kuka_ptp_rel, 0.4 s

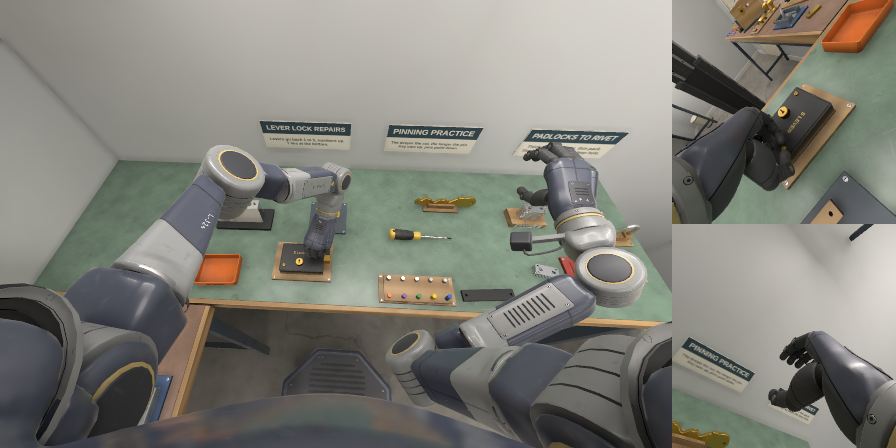R joints -38 17 89 123 50 -66 -53, 479 -359 354, 77 -4 -64, 64 -3 77, 50, tips 15 14 124, 21 79 126, 4 79 125, -12 80 122, -28 82 109. L joints -7 70 -125 31 -59 90 14, 448 81 35, 0 0 -100, 94 -34 1, 3, tips 17 -34 106, 18 -60 108, 6 -43 74, -10 -40 66, -21 -39 59. Torso joints 773. Base. Head 3 58. Camera 103 2 740, 53 3 -85, 5 -100 0

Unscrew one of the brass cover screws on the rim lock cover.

R: PTP_REL {A1 0.21, A2 0.06, A3 -0.24, A4 -0.09, A5 -0.08, A6 0.00, A7 -0.01}
L: PTP_REL {A1 -2.20, A2 0.39, A3 -0.56, A4 2.45, A5 -6.48, A6 0.44, A7 -7.53}
L: GRIP(0.0)
L: SET_thumb({thumb_x -0.9, thumb_y 4.7, thumb_z 0.2})
L: SET_index({index_x -0.3, index_y 5.1, index_z 0.2})
